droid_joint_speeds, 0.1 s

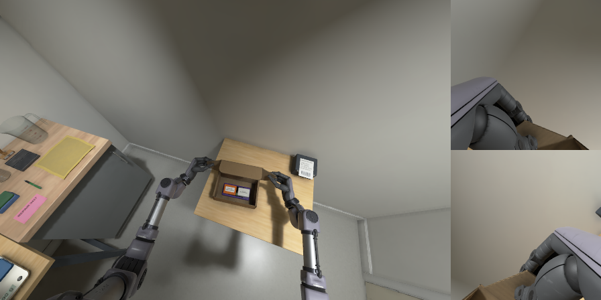R joints -4 11 93 102 -30 -2, 526 -149 178, 37 93 -1, 93 -37 0, 0, tips 15 40 123, 21 52 124, 5 52 125, -11 52 122, -29 54 109. L joints -2 12 91 105 -32 -3, 530 151 178, 35 -94 0, -94 -35 0, 0, tips 15 -39 124, 21 -52 125, 5 -52 124, -11 -52 122, -30 -54 109. Torso joints 579. Base. Head 12 60. Camera 225 14 875, 49 10 -87, 21 -98 0

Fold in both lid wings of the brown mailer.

[-0.29, -0.33, 0.30, -0.28, 0.60, -0.06, 1.00, 0.000, 0.000, 0.000, 0.000, 0.000, 0.000, 0.000, 0.000, 0.000, 0.000, 0.000, 0.000, 0.000, 0.000, 0.000, -0.32, -0.33, 0.40, -0.48, 0.68, 0.16, 1.00, 0.000, 0.000, 0.000, 0.000, 0.000, 0.000, 0.000, 0.000, 0.000, 0.000, 0.000, 0.000, 0.000, 0.000, 0.000, 0.000, 0.000, 0.000, 0.00, 0.00, 0.00]
